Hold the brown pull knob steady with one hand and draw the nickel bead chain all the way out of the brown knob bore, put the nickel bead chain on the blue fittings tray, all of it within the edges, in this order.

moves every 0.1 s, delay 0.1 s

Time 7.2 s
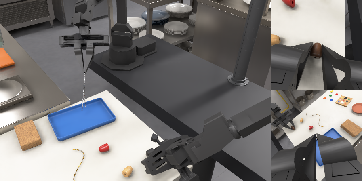C537 R461616425505567426400505498002 L510661384454568557575496566020

hold
hold
R497487500 L495491501500500503528
R496495499
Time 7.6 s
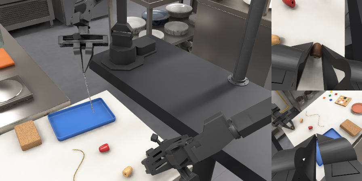C537 R461616425505567426400505498002 L510661384454568557575496566021

R494510499
R493526498497502500500 L496490501
R489539496499503500500 L498485499
R487547494501503499500 L500478496501500503500
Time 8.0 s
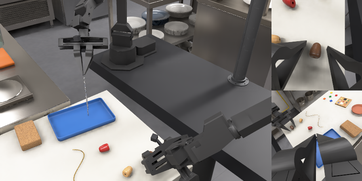C537 R460621425504565424400503497002 L510660384454568557575496566048

R483549492503504500500 L505465490502500504500
R481549491503504500500 L509451482503499505500
R480547491504504500500 L513440476503499506500
R480545491503504500500 L515437473503498506500
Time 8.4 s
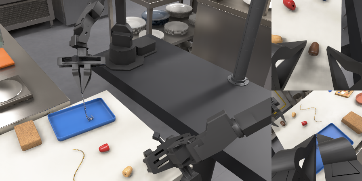C537 R456637422502568427400503500002 L512654382454567559576495565048

R481541492503504500500 L516438475503499505500
R482536492503504500500 L515443479503499505500
R485529493 L513452484
R486522492501503500500 L509461488502499505500
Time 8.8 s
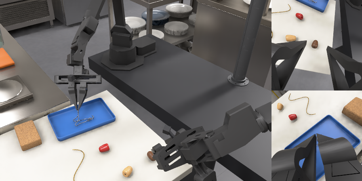C537 R451652421501572431400504503002 L517640374452563561575494566048

R488512492 L505470492
R489505492499502501500
R491499493
R493494494498501501500
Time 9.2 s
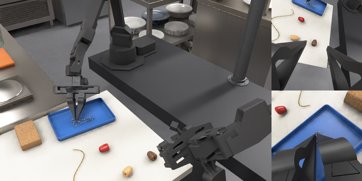C537 R449660420500574433400504505002 L519636372451562561575494566048

hold
hold
R494490494497501501538
hold
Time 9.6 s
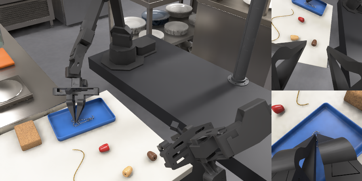C537 R449660420500574433400504505014 L519636372451562562575494566048

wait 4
R495489496
R495484499
R495477503496501501500
R496464511495501501500 L498484499
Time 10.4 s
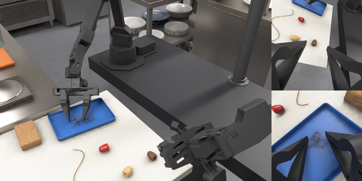C537 R449660420500574433400504505040 L519636372451562562575494566048

R497450519493501502500
R498440525492501502500
R499437527491501502500
R499440527492500502500
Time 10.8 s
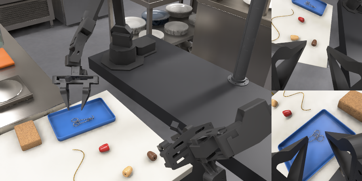C537 R449648426500571429400504505040 L519636372451562562575494566048

R499445525492500502500
R499455521
R499464516495501501500
R499474510
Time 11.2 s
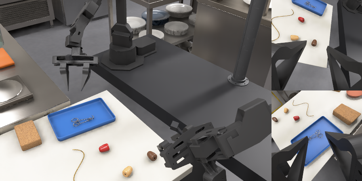C537 R449635433499567426400503504040 L519635372451562562575494566048

R499482506
hold
hold
R498488501497501501500
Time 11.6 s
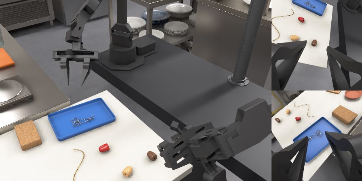C537 R450634434499567426400504504040 L519635372451562562575494566048

hold
hold
hold
hold
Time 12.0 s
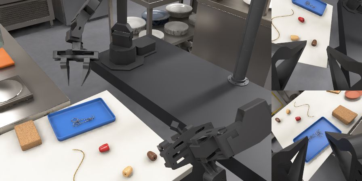C537 R450634434499567426400504504040 L519635372451562562575494566048

hold
hold
hold
hold
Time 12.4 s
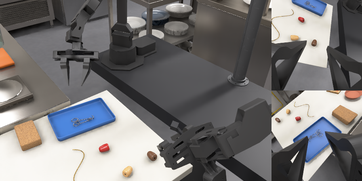C537 R450634435499567426400504504040 L519635372451562562575494566048

done
